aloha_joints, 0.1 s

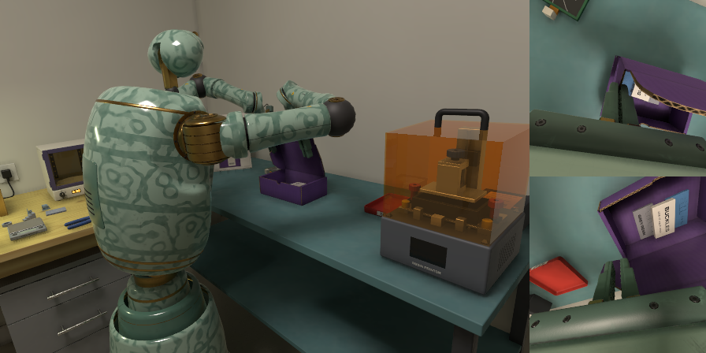R joints 108 27 -82 105 -141 119 40, 542 -90 176, 27 -2 -96, 7 100 0, 10. L joints 130 28 -109 115 108 -92 125, 535 105 166, 42 8 -91, 18 -98 0, 2. Torso joints 194. Base. Camera -209 -938 435, 53 80 -28, 82 -57 -7
[2.260, 0.486, -1.910, 2.006, 1.889, -1.597, 2.179, 0.02, 1.889, 0.469, -1.428, 1.837, -2.463, 2.078, 0.702, 0.09, 0.194, 0.000, 0.000, 0.000]

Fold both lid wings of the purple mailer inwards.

[2.278, 0.479, -1.899, 1.938, 2.009, -1.608, 2.111, 0.00, 1.906, 0.447, -1.416, 1.754, -2.394, 2.098, 0.638, 0.14, 0.195, 0.001, 0.000, 0.000]
